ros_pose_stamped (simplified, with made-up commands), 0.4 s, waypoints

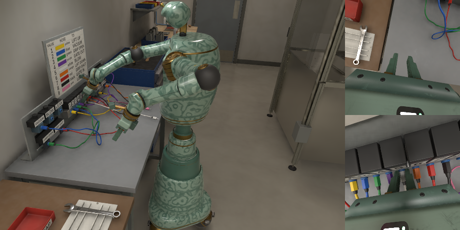R 638 0 108, 51 0 -86, 1 -100 1, 16. L 258 482 203, 50 0 -87, 0 -100 0, 26. Base. Camera -81 1394 827, 10 -88 -47, -99 -14 5
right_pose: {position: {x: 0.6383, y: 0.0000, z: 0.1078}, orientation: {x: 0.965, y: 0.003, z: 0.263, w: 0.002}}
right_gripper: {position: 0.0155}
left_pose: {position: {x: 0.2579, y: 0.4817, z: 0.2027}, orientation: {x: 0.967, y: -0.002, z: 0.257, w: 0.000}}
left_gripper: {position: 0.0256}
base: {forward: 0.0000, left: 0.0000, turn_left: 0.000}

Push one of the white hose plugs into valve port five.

right_pose: {position: {x: 0.6349, y: 0.0012, z: 0.1083}, orientation: {x: 0.966, y: 0.003, z: 0.260, w: 0.003}}
right_gripper: {position: 0.0256}
left_pose: {position: {x: 0.2565, y: 0.4816, z: 0.2033}, orientation: {x: 0.966, y: -0.002, z: 0.257, w: 0.000}}
base: {forward: -0.0004, left: -0.0001, turn_left: -0.001}
